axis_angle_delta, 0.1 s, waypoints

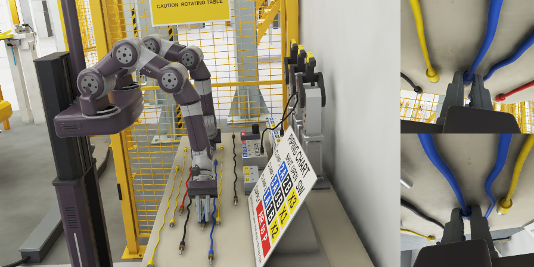R 399 -385 19, -1 -67 -74, 100 1 -2, 13. L 403 271 20, 0 66 -75, -100 1 1, 13. Base. Camera 521 -1586 702, -8 95 -31, 99 6 -8

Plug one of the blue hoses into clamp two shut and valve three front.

right position: 0.0 0.0 0.9; gripper: 0.0
left position: 0.0 0.0 0.9; rotation: -0.53 -0.77 -0.36 0.1; gripper: 0.0
base: 0.0 0.0 0.0
